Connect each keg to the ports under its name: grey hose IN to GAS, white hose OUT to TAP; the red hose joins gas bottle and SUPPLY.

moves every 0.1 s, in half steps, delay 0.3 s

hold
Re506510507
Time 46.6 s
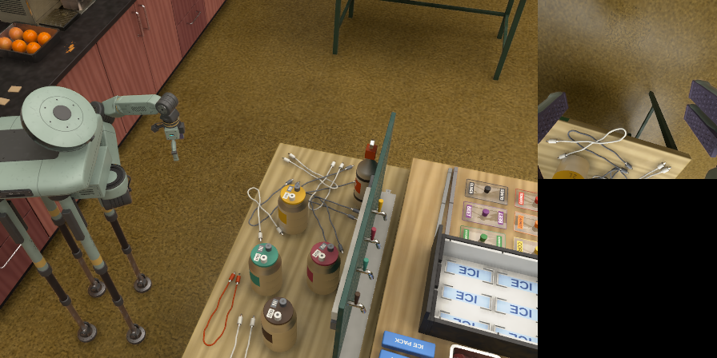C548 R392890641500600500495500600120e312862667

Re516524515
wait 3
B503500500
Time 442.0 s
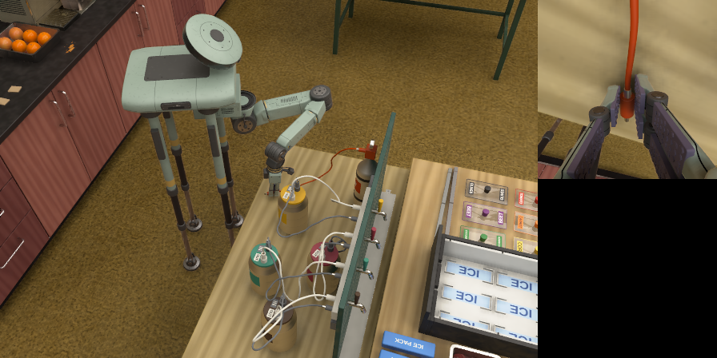C548 R491952632493600499509500400016e547882706

R504420500
R504400500
R502390501500504500500e487460506
R503382499500506500500e487460501
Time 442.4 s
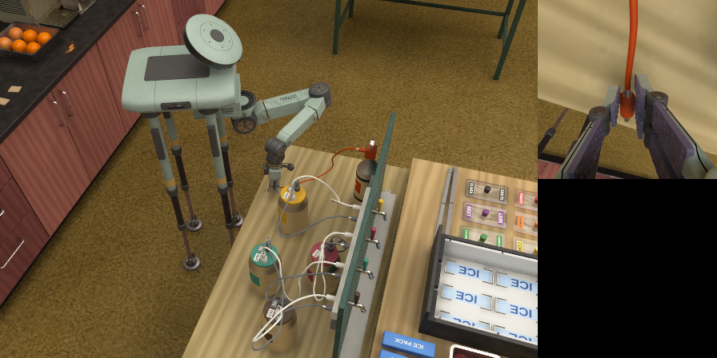C548 R492940632494600499509499400016e545877708

R501382498500508500500e487460495
R499380497501512498500e487458489
R497384497499518497500e487460482
R500390496499532497500e492470476
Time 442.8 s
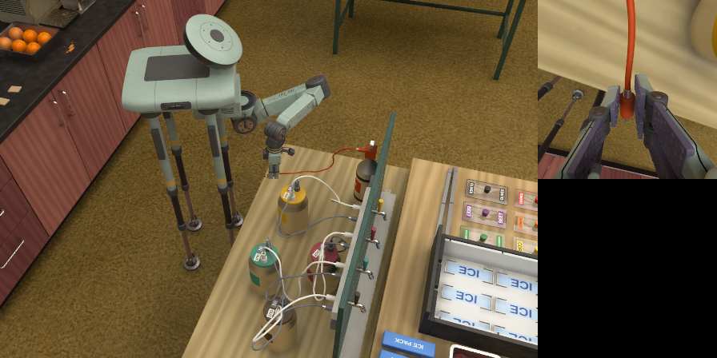C548 R492915632494600498505498400016e542868709

R505402493499544497500e498482465
R512422492500552500500e505500459
R519444490502558501500e502498467
R525462490504564500500e499494476
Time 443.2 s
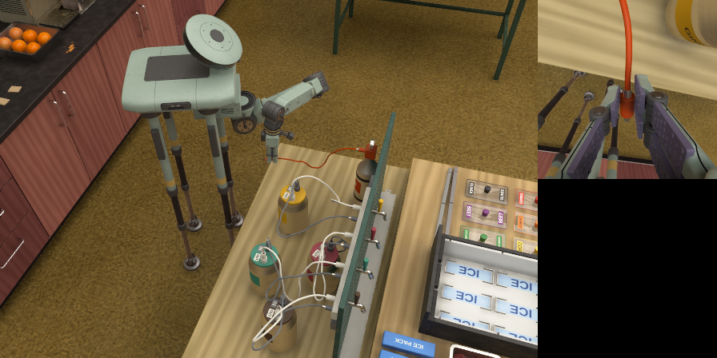C548 R492892631495600498483497402016e541861704

R529476492505562498500e496488483
R535482492507562498500e495486485
R540486492510562497500e494484487
R541488492510562497500e486472497
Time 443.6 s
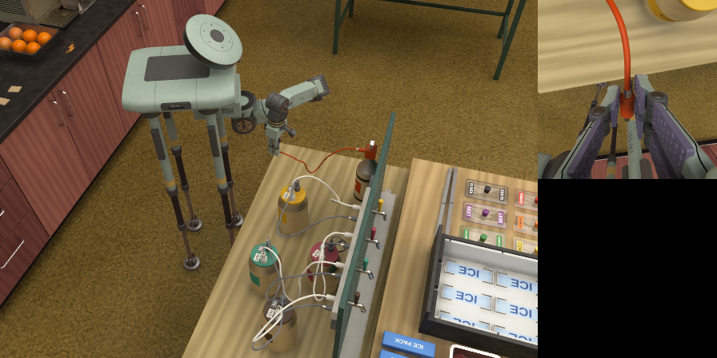C548 R497882629495600502442499419016e540860698

R541488492508560495500e477458510
R545488494507560492500e471450515
R547490494507560492500e472452513
R550488493510560491500e475460510
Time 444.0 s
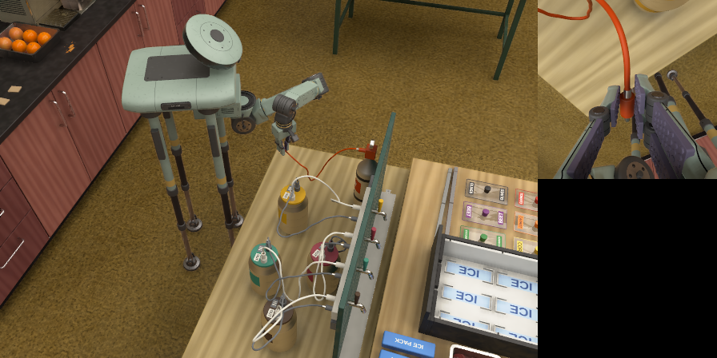C548 R506879627500599511412505453016e538854697

R550488493508560490500e478468507
R552488494506560490500e484478509
R554488493504558489500e492490510
R554484493503558486500e496498509
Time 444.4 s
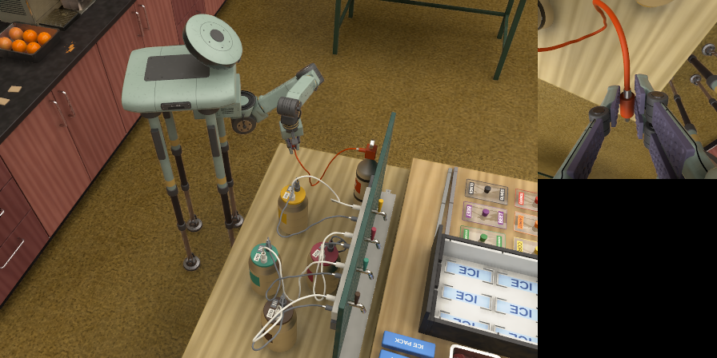C548 R517877626512598515401512497016e532845699

R555482491504558484500e503504510
R556482489503558486500e509514510
R558482488501558487500
R560482489499556487500
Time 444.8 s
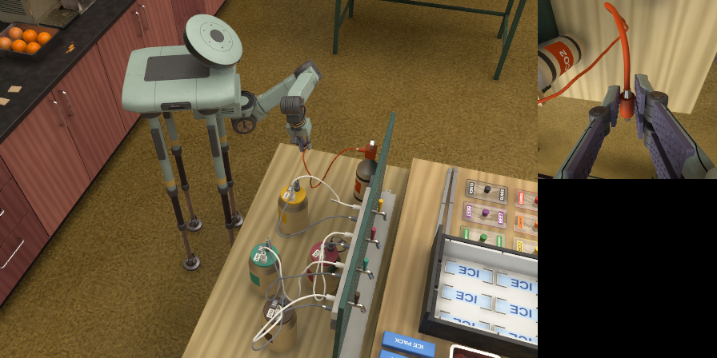C548 R529873625527596510411521540016e531845701

R559480486499556487500
R561480480499558487500
R560482478498556489500
R562482472495558490500
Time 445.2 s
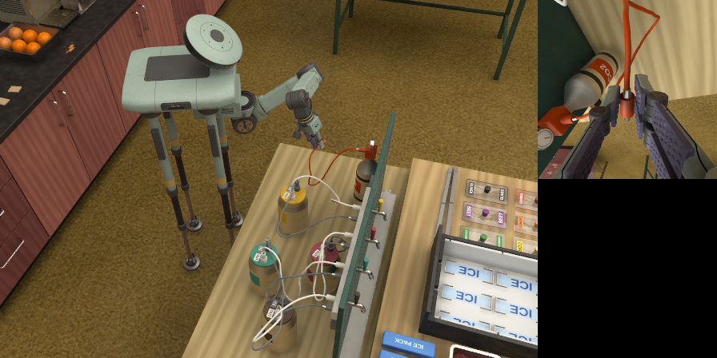C548 R542869622537593496438528573016e535850705

R560482467497556492500
R559484458498556493500
R554488448498556493500
R548496431501556496500
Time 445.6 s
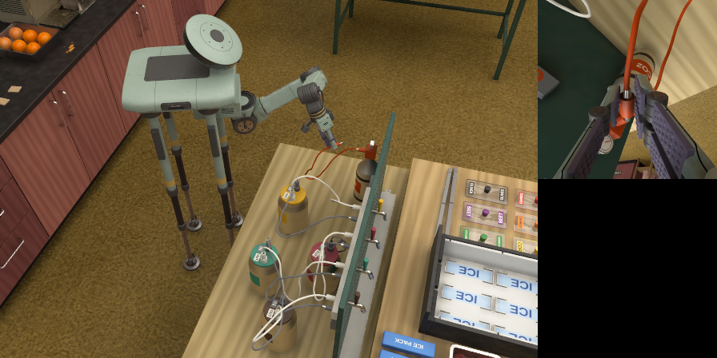C548 R555865616538590478475532591016e538857706

R537506415507550498500e510514423
R517522406513540501500
R503534403517530500500
R496544409519520501500
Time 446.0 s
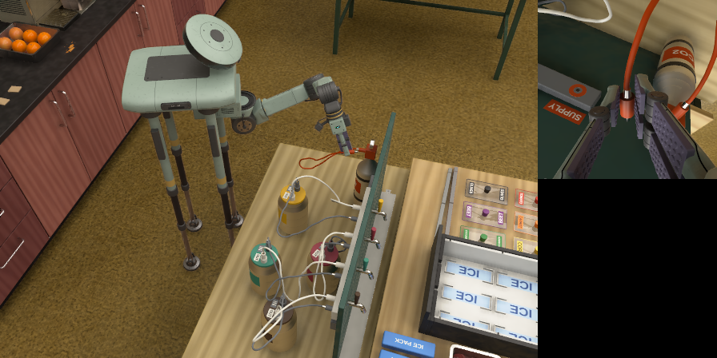C548 R566864602528590467514530594016e541861695

R494548425515512499500
R498542450511506500500
R503532471
R502516488
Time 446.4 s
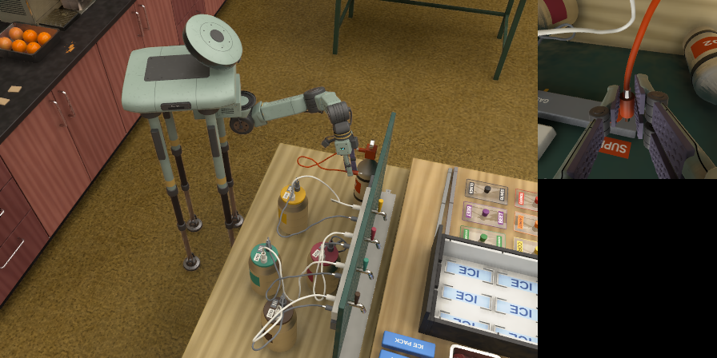C548 R566873583522594475530518594016e539861675

R501504498500500500500
hold
hold
hold
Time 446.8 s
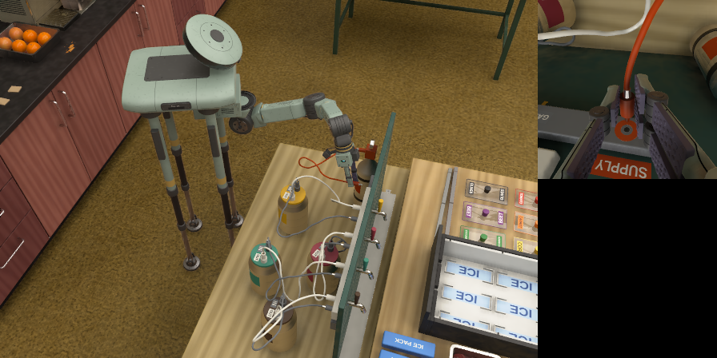C548 R567877579522595477530516594016e538863671

hold
R505500498
R512502496
R517502494
R521502491
R521500491
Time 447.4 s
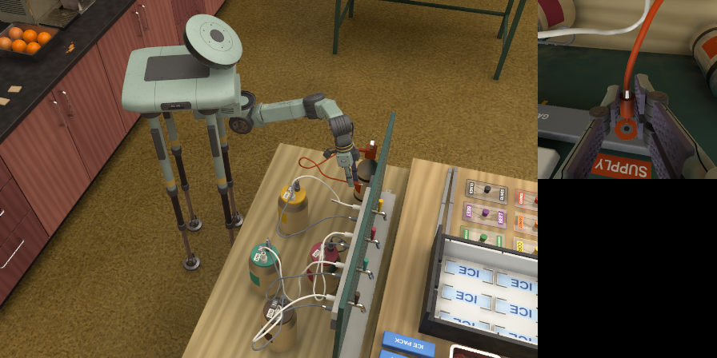C548 R568877579521595477530516594016e538863670

R519500494500500500500
R514500497
R510500497
hold
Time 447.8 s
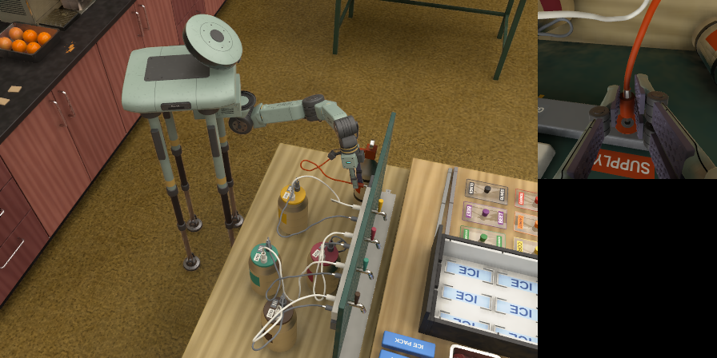C548 R572878577521595477530516594016e537862667

hold
R508502497
R512502496
R517502494499500497500
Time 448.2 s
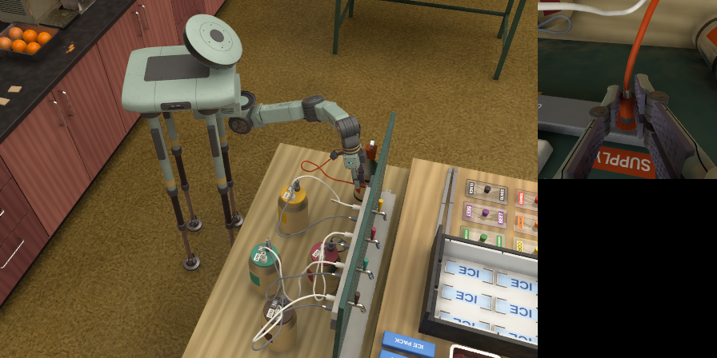C548 R573877577521595477530516594016e537862667

R520502493498500495500
R520502493
R523502491
R524502492496500494500
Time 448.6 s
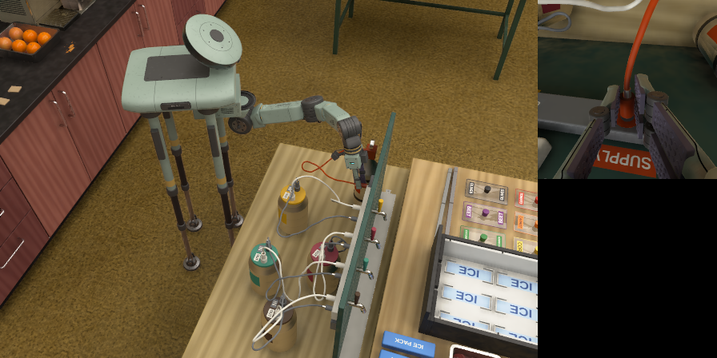C548 R574877576521595477531516594016e536862665

R525502490
R523502491
hold
hold
